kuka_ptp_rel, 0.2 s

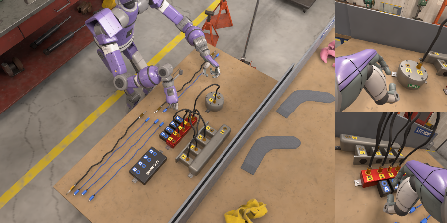R joints 65 22 -26 99 5 -103 65, 598 -218 103, 11 10 -99, 72 -69 1, 12, tips 17 28 106, 17 66 107, 7 44 74, -10 40 66. L joints 59 26 -33 98 26 -59 75, 628 73 92, 27 -64 -72, -93 -38 -1, 13, tips 17 -27 106, 18 -67 107, 6 -44 74, -10 -40 66. Torso joints 444. Base. Camera 1249 -1030 1639, -36 41 -84, 77 63 -3

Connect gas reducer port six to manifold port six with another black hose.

R: PTP_REL {A1 -3.56, A2 3.86, A3 1.49, A4 5.85, A5 4.66, A6 1.26, A7 -5.40}
R: GRIP(14.3)
L: PTP_REL {A1 -0.19, A2 6.56, A3 0.34, A4 5.85, A5 4.14, A6 -6.51, A7 -3.86}
L: GRIP(13.8)
